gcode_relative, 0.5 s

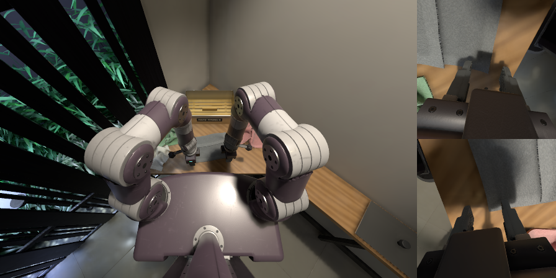R 316 -107 848, 1 1 -100, 100 10 1, 49. L 294 90 848, 1 0 -100, -100 -10 -1, 49. Base. Head 0 63. Camera 6 0 1662, 45 0 -89, 0 -100 0

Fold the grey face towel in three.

T1 G91 G1 X3.6 Y-0.8 Z-18.8
T2 G91 G1 X-0.2 Y1.1 Z-19.0
